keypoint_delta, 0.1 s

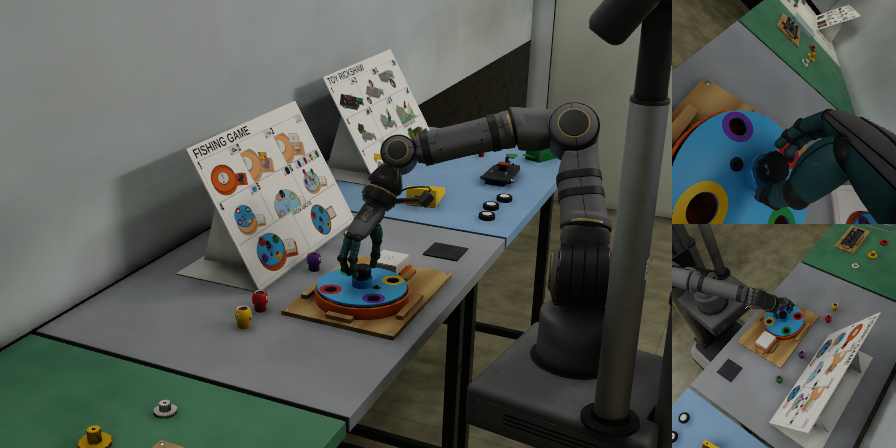R 49 688 1555, 0 100 0, -71 0 -70, 42, tips 12 12 104, 20 67 106, 5 67 105. Base. Camera 761, 0 36 93, 100 0 0

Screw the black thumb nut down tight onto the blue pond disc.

R499502500474499522528499480t500500500i500500500m500500500 B500500500
